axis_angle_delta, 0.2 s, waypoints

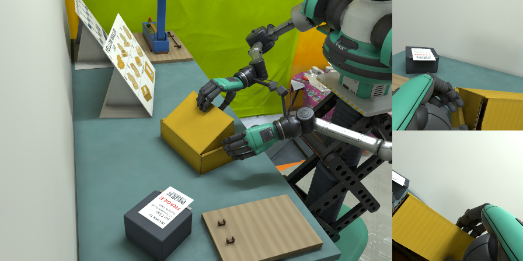R 525 -21 125, 58 18 -80, 76 24 60, 43, tips 15 22 124, 21 79 125, 4 80 125, -13 79 122, -27 76 109. L 505 106 91, 50 -60 -62, -84 -52 -17, 26, tips 11 -26 124, 21 -67 126, 4 -67 125, -12 -67 122, -28 -69 109. Base. Camera 866 865 689, -26 -79 -56, -96 29 4

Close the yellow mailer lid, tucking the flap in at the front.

right position: 0.1 0.0 -0.8; rotation: -0.22 0.96 -0.15 0.9; gripper: 2.8; thumb: 0.1 0.3 0.0; index: 0.0 -0.5 -0.1; middle: 0.0 -0.4 0.0; ring: 0.0 -0.3 0.0; little: 0.0 0.0 0.0
left position: 0.1 -0.3 -0.3; rotation: 0.85 0.52 -0.02 0.5; gripper: 3.5; thumb: -1.2 0.9 -0.1; middle: 0.0 0.0 0.0; ring: 0.0 0.0 0.0; little: 0.0 0.0 0.0
base: 0.0 0.0 0.0
